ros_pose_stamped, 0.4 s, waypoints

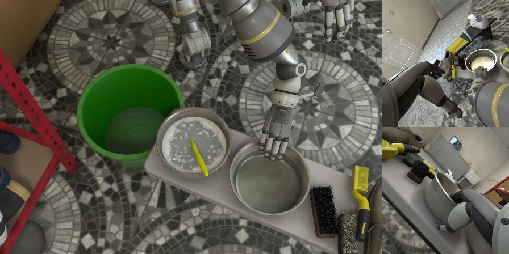R 661 -153 29, 27 -23 -94, 76 -55 35, 33, tips 13 17 105, 18 62 105, 4 63 106, -10 63 102, -23 65 91. L 542 -51 335, 0 0 -100, -100 0 0, 81, tips 13 10 103, 18 -89 104, 3 -89 105, -11 -90 102, -24 -88 86. Camera 971 -497 1052, -40 16 -90, 40 92 -1
right_pose: {position: {x: 0.6613, y: -0.1528, z: 0.0291}, orientation: {x: 0.878, y: 0.444, z: 0.068, w: 0.165}}
right_gripper: {position: 0.0333}
right_thumb: {thumb_x: 0.0128, thumb_y: 0.0166, thumb_z: 0.1046}
right_index: {index_x: 0.0179, index_y: 0.0625, index_z: 0.1051}
right_middle: {middle_x: 0.0039, middle_y: 0.0626, middle_z: 0.1057}
right_ring: {ring_x: -0.0102, ring_y: 0.0627, ring_z: 0.1020}
right_little: {little_x: -0.0229, little_y: 0.0647, little_z: 0.0913}
left_pose: {position: {x: 0.5416, y: -0.0511, z: 0.3346}, orientation: {x: -0.707, y: 0.707, z: 0.000, w: 0.000}}
left_gripper: {position: 0.0806}
left_thumb: {thumb_x: 0.0126, thumb_y: 0.0103, thumb_z: 0.1033}
left_index: {index_x: 0.0177, index_y: -0.0890, index_z: 0.1043}
left_middle: {middle_x: 0.0034, middle_y: -0.0895, middle_z: 0.1053}
left_ring: {ring_x: -0.0106, ring_y: -0.0901, ring_z: 0.1021}
left_little: {little_x: -0.0237, little_y: -0.0879, little_z: 0.0858}

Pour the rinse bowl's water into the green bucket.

right_pose: {position: {x: 0.6611, y: -0.1526, z: 0.0290}, orientation: {x: 0.878, y: 0.444, z: 0.068, w: 0.165}}
right_gripper: {position: 0.0231}
right_thumb: {thumb_x: 0.0128, thumb_y: 0.0226, thumb_z: 0.1046}
right_index: {index_x: 0.0179, index_y: 0.0585, index_z: 0.1051}
right_middle: {middle_x: 0.0029, middle_y: 0.0567, middle_z: 0.1047}
right_ring: {ring_x: -0.0102, ring_y: 0.0577, ring_z: 0.1020}
right_little: {little_x: -0.0229, little_y: 0.0587, little_z: 0.0913}
left_pose: {position: {x: 0.5415, y: -0.0510, z: 0.3345}, orientation: {x: -0.707, y: 0.707, z: 0.000, w: 0.000}}
